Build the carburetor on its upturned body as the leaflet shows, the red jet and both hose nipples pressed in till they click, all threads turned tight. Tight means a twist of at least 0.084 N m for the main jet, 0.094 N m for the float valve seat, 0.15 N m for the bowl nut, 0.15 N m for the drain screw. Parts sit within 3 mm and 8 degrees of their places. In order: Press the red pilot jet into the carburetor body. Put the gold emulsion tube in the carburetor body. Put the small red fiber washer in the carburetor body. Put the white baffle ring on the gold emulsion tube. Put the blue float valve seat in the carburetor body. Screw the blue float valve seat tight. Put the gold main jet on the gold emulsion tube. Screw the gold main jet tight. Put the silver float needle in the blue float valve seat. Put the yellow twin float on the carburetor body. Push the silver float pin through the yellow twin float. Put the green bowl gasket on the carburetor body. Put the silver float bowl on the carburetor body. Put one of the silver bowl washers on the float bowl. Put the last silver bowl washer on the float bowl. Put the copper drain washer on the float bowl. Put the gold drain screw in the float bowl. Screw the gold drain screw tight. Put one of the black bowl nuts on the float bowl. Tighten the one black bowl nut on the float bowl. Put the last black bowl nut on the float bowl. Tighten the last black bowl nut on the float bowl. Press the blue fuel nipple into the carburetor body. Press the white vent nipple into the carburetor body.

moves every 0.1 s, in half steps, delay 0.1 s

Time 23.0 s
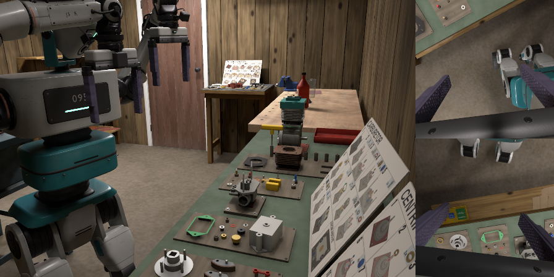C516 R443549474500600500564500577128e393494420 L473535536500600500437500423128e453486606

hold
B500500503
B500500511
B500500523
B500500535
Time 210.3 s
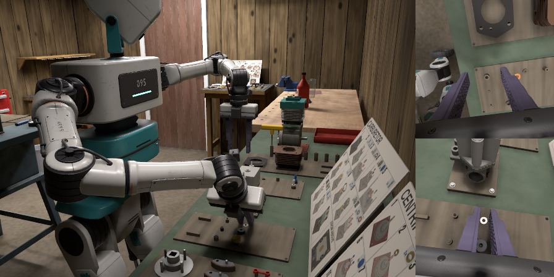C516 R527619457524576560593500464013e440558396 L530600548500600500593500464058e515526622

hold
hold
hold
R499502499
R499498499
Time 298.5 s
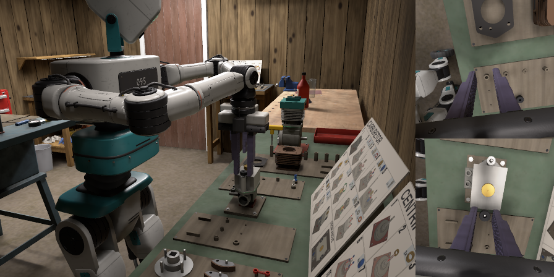C516 R527592473500600500598500480027e473535422 L530600548500600500593500464030e515529622

R500500500500390500500
R500500500500390500500
R501500499500390500500
R501500499500390500500
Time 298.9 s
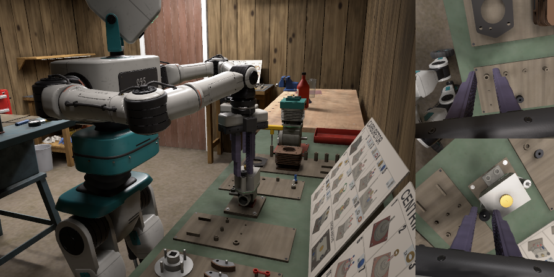C516 R527592473500600500581500559027e473534421 L530600548500600500593500464030e515529622

R500500500500390500500
R500500500500390500500
R499500499500392500500
R499500499500392500500
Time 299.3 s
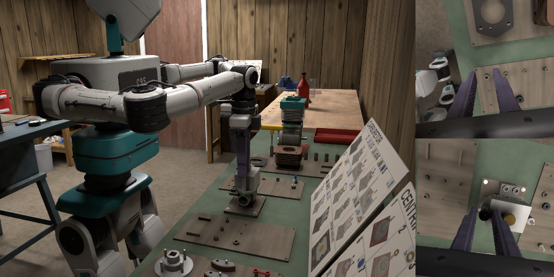C516 R527592473500600500512500599027e473534421 L530600548500600500593500464030e515529622

R500500500500390500500
R500500500500398500484
R500500500499436499500
R500500500499474499500
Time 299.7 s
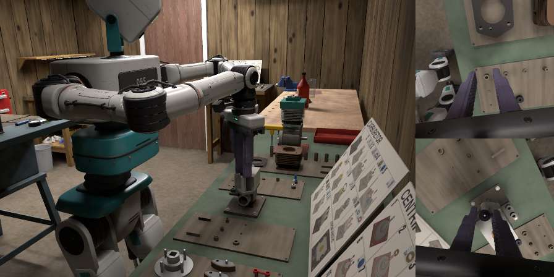C516 R527592473500600500446500584027e473534421 L530601548500600500593500464030e515529622

hold
hold
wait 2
R500500500500548500490
R500500500500594500500
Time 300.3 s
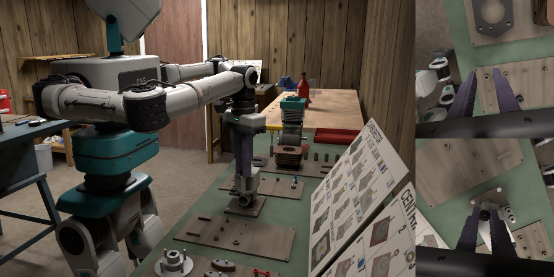C516 R527592473501600500447500585019e473534421 L530600548500600500593500464030e515529622

R500500500500608500500
R500500500501608501500
R500500500501610501500
R500500500500610500500
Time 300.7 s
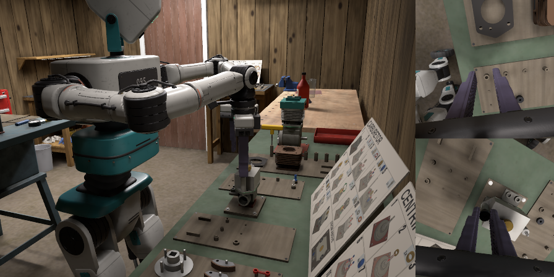C516 R527592473500600500526500597019e473534421 L530600548500600500593500464030e515529622

R500500500500610500500
R500500500500610500500
R500500500500612500500
R500500500500610500500
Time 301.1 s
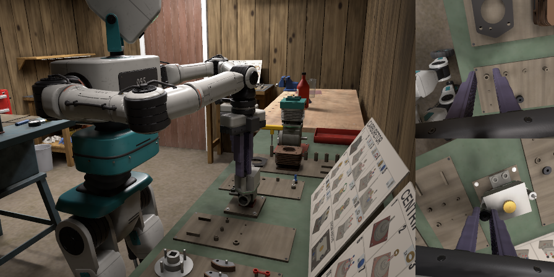C516 R527592473500600500589500546019e473534421 L530600548500600500593500464030e515529622

R500500500500610500500
R500500500500610500500e499508499
R500500500500610500500
R500500500500610500500
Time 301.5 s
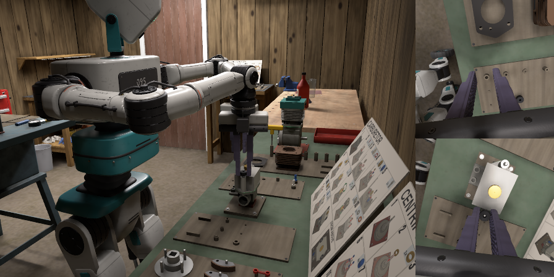C516 R527592473500600500594500465019e473535422 L530601548500600500593500464030e515530622

R500500500500610500500
R500500500500610500500
R500500500500610500500
R500500500500610500500
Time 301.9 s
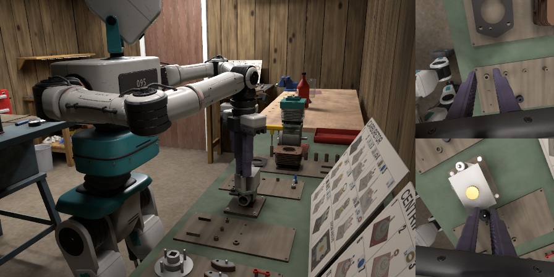C516 R527592473500600500538500407019e473536422 L530600548500600500593500464030e515530622

R500500500500610500500
R500500500500610500500e499510501
R500500500500610500500 Le500492500
R500500500500612500500
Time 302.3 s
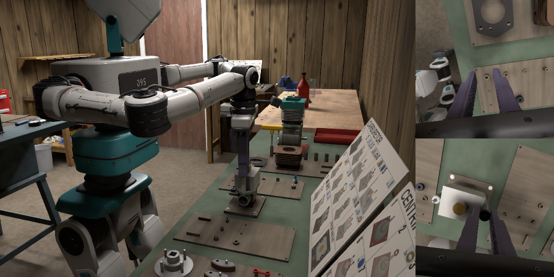C516 R527592473500600500457500410019e473538422 L530600548500600500593500464030e515528622

R500500500500612500500
R500500500500610500500
R500500500500610500500
R500500500500610500500
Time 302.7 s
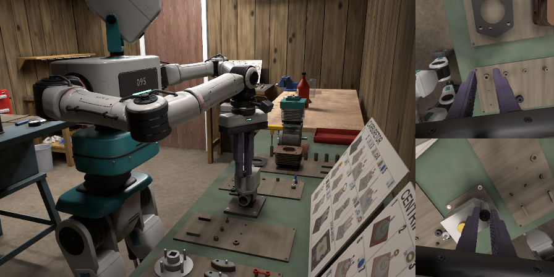C516 R527592473500600500404500471019e473539422 L530600548500600500593500464030e515529622

R500500500500610500500
R500500500500602500500
R500498500500564500500
hold
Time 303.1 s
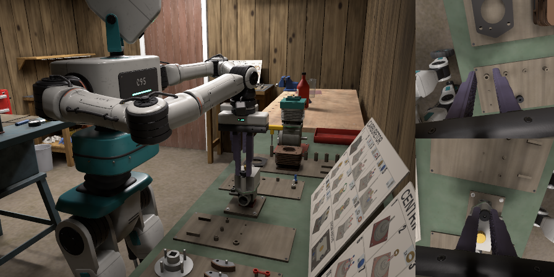C516 R527592473500600500411500546019e473540422 L530600548500600500593500464030e515529622

R500498500500504500500
hold
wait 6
R500496500500498500510
R500496500500490500500
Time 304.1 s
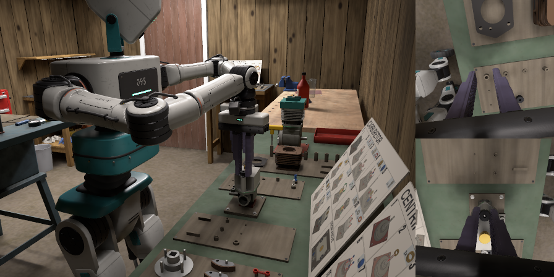C516 R527592473500600500413500549019e473540422 L530600548500600500593500464030e515529622

R500496500500452500500
R500496500500412500500
R500496500500394500500
R500498500500390500500
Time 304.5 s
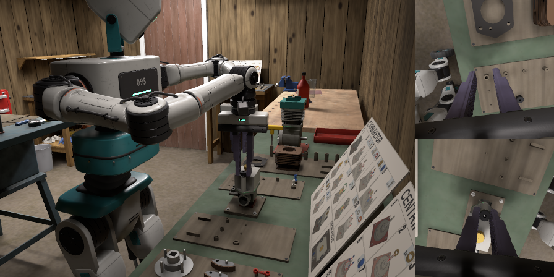C516 R527592473500600500400500506019e473539422 L530601548500600500593500464030e515529622

R500498500500390500500
R499500501500390500500
R500500500500390500500
R500500500500390500500
